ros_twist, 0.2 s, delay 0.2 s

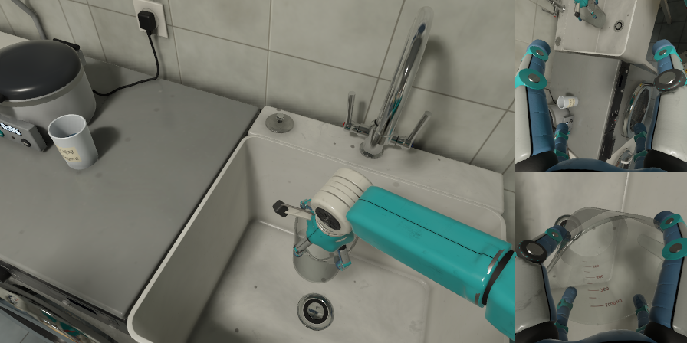R 411 -553 292, 24 -17 -96, 8 -98 19, 112, tips 0 -55 125, 73 0 121, 0 70 122, -54 0 124. L 327 30 654, 18 -72 -67, -98 -12 -13, 126, tips 0 73 123, 73 0 123, 0 -73 123, -73 0 123. Camera 136 -287 899, 59 -26 -76, -38 -93 3

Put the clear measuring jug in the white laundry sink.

right_twist: {linear: {x: -0.001, y: -0.056, z: -0.230}, angular: {x: 0.01, y: 0.01, z: -0.16}}
right_gripper: {position: 0.097}
right_thumb: {thumb_x: 0.000, thumb_y: 0.000, thumb_z: 0.000}
right_index: {index_x: 0.000, index_y: 0.000, index_z: 0.000}
right_middle: {middle_x: 0.000, middle_y: 0.000, middle_z: 0.000}
right_ring: {ring_x: 0.000, ring_y: 0.000, ring_z: 0.000}
left_twist: {linear: {x: 0.000, y: 0.000, z: 0.000}, angular: {x: 0.00, y: 0.00, z: 0.00}}
left_gripper: {position: 0.126}
left_thumb: {thumb_x: 0.000, thumb_y: 0.000, thumb_z: 0.000}
left_index: {index_x: 0.000, index_y: 0.000, index_z: 0.000}
left_middle: {middle_x: 0.000, middle_y: 0.000, middle_z: 0.000}
left_ring: {ring_x: 0.000, ring_y: 0.000, ring_z: 0.000}
